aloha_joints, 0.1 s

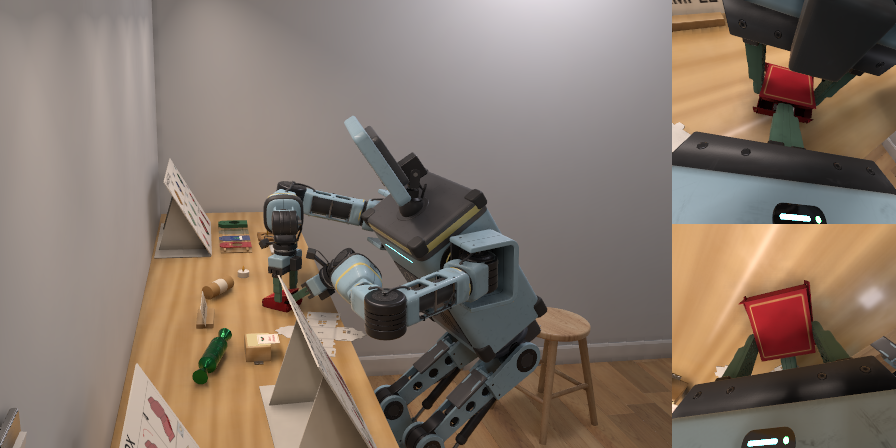R joints 137 30 -93 105 -79 89 123, 491 -96 40, -1 3 -100, -75 -66 -1, 72. L joints 120 24 -89 128 -140 64 65, 468 -68 38, 52 -60 -61, -75 -66 1, 0. Torso joints 269. Base. Camera 1066 1680 789, -36 -89 -28, -93 37 3
[2.095, 0.428, -1.548, 2.229, -2.444, 1.114, 1.128, 0.00, 2.386, 0.522, -1.620, 1.832, -1.372, 1.545, 2.155, 0.66, 0.269, 0.000, 0.000, 0.000]

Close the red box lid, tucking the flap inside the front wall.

[2.087, 0.433, -1.551, 2.235, -2.455, 1.113, 1.130, 0.00, 2.399, 0.501, -1.639, 1.850, -1.408, 1.554, 2.198, 0.63, 0.269, 0.000, 0.000, 0.000]
